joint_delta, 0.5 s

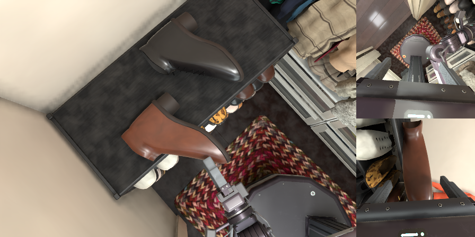R joints -11 -8 -25 85 80 9 -81, 438 -281 975, 58 -81 -9, 6 -7 100, 110. L joints 150 10 -125 135 -35 30 -149, 295 35 1169, 0 0 -100, 0 -100 0, 110. Torso joints 883. Camera 508 -280 1912, 1 -12 -99, -100 -7 -1

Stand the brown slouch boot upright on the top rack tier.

R522499527482488495498500 L500500500499500501499500
